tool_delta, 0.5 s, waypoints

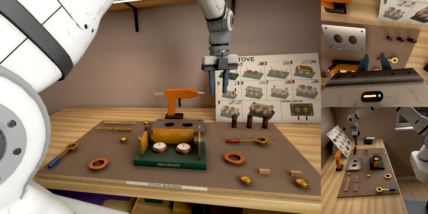R 196 160 666, 0 100 -1, 100 0 -1, 34. Base. Camera 329, -2 30 95, 100 6 0

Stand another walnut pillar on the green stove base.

R530573550500500520500 B500500500
